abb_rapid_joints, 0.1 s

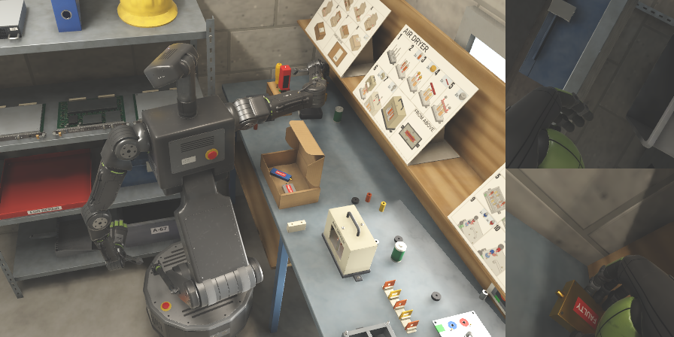R joints 31 89 -40 60 66 -31 16, 411 -812 907, 8 -38 -92, 83 -49 27, 42, tips 15 17 124, 21 74 126, 4 75 126, -12 70 122, -28 70 109. L joints -3 31 -84 40 -108 -78 148, 227 289 464, 73 6 -68, -61 50 -62, 65, tips 15 -7 124, 21 -87 125, 4 -87 125, -13 -87 122, -27 -89 109. Torso joints 353. Base. Camera -1234 395 2121, 66 -34 -67, -43 -90 4
T_ROB_R: MoveAbsJ [30.8,89.4,-40.1,60.4,65.6,-31.2,15.5], vmax, fine, tool0;
T_ROB_R: g_MoveTo 42.4;
T_ROB_R: Set_thumb [15.0,17.0,124.3];
T_ROB_R: Set_index [20.6,74.3,125.7];
T_ROB_R: Set_middle [3.6,74.5,125.6];
T_ROB_R: Set_ring [-12.3,70.0,121.9];
T_ROB_R: Set_little [-27.9,69.7,109.5];
T_ROB_L: MoveAbsJ [-3.4,31.2,-84.4,39.8,-108.2,-77.9,147.6], vmax, fine, tool0;
T_ROB_L: g_MoveTo 65.1;
T_ROB_L: Set_thumb [14.9,-6.6,124.2];
T_ROB_L: Set_index [20.6,-86.6,125.2];
T_ROB_L: Set_middle [3.9,-86.8,124.9];
T_ROB_L: Set_ring [-12.7,-87.0,121.7];
T_ROB_L: Set_little [-27.2,-88.9,109.3];
Set_torso [352.9];
Set_base [0.0,0.0,0.0];

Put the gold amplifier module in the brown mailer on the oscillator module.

T_ROB_R: MoveAbsJ [33.5,85.6,-37.4,56.4,56.5,-30.4,23.8], vmax, fine, tool0;
T_ROB_R: g_MoveTo 27.4;
T_ROB_R: Set_thumb [15.8,43.4,117.9];
T_ROB_R: Set_index [20.2,58.8,122.5];
T_ROB_R: Set_middle [4.0,65.3,123.3];
T_ROB_R: Set_ring [-11.9,66.6,121.0];
T_ROB_R: Set_little [-27.9,69.5,109.5];
T_ROB_L: g_MoveTo 65.3;
T_ROB_L: Set_thumb [15.4,-6.2,124.1];
T_ROB_L: Set_index [21.1,-86.4,125.5];
T_ROB_L: Set_middle [4.0,-86.1,125.0];
T_ROB_L: Set_ring [-12.7,-87.2,121.7];
T_ROB_L: Set_little [-27.2,-89.2,109.5];
Set_base [0.1,0.1,0.0];
